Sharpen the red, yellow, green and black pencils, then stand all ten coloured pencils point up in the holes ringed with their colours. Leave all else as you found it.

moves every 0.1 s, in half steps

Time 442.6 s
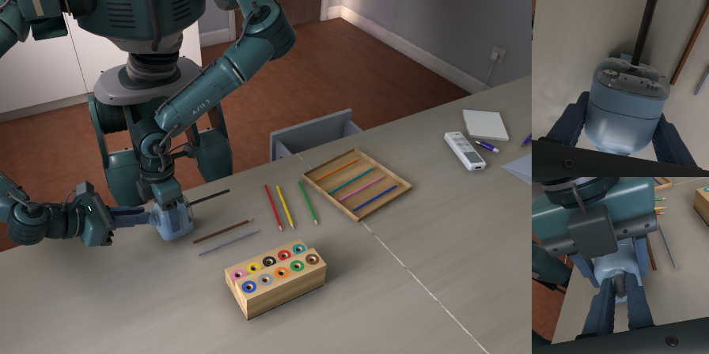C541 R439668415576542550555500417013e341617431 L446680426500600500555500417061e502589461

R521564467
R500580497
R485574525
R471546545
R465512554
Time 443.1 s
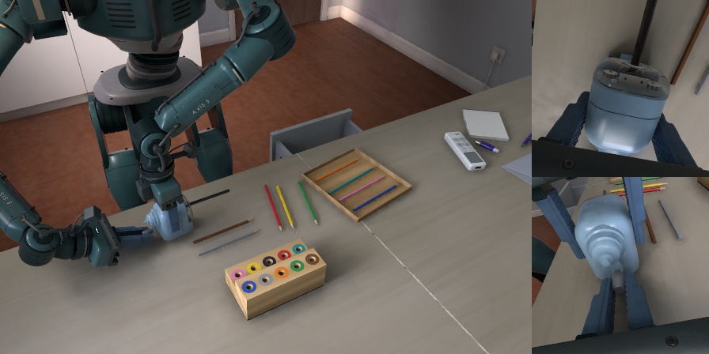C541 R437683418576542550555500416013e346624433 L446680426500600500555500416061e502589461

R468470548
R479440530
R497426503e472458493
R514430477
R526458457
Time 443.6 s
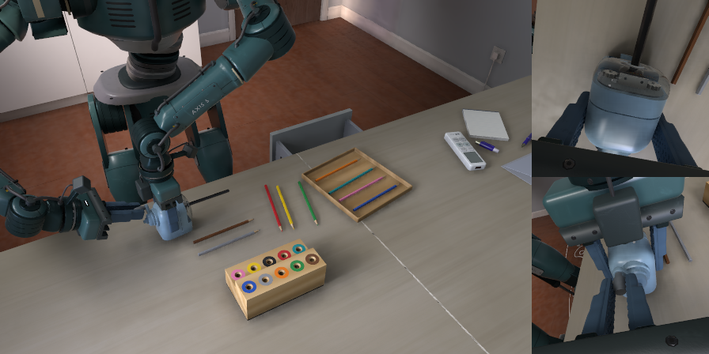C541 R435668420575543550555500416013e337616433 L445680426500600500555500416061e502589461

R535488449
R530530453
R520562468
R501578499
R485574525
